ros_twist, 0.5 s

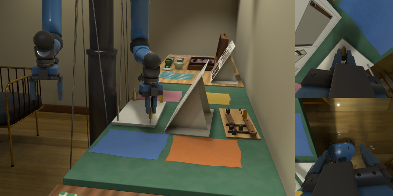R 527 -142 971, 0 0 -100, 0 -100 0, 94. L 383 273 876, -1 0 -100, 34 -94 0, 17. Base. Camera 1902 249 1338, -97 1 -26, 0 100 2

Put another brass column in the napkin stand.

right_twist: {linear: {x: 0.000, y: 0.000, z: 0.000}, angular: {x: 0.00, y: 0.00, z: 0.00}}
right_gripper: {position: 0.094}
left_twist: {linear: {x: 0.000, y: 0.000, z: -0.025}, angular: {x: 0.00, y: 0.00, z: 0.00}}
left_gripper: {position: 0.000}
cmd_vel: {linear: {x: 0.000, y: 0.000}, angular: {z: 0.000}}
